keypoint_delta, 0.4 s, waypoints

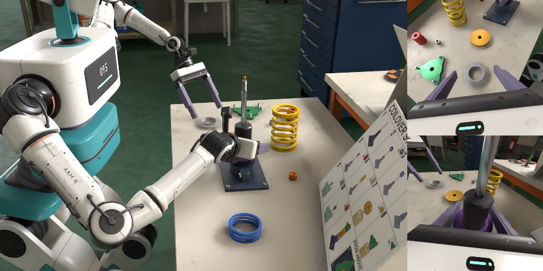R 122 594 1081, 40 42 81, 90 0 -44, 89. L 0 617 1382, 43 79 -44, -72 0 -69, 112. Base. Camera 670, -1 46 89, 100 2 0

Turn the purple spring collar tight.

R480500472505500498496500501 L500500500
